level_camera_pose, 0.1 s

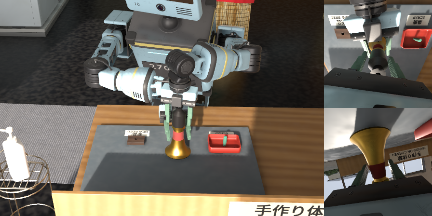R 58 845 1130, 10 35 -93, 99 0 11, 58. L 57 784 1139, 0 100 0, 97 0 -25, 60. Base. Camera 933, 0 54 84, 100 0 0
R515711532510535407599500511058 L514696535500600500597500475060 B500500500

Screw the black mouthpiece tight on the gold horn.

R514711535510535407599500511063 L514692535500600500597500475065
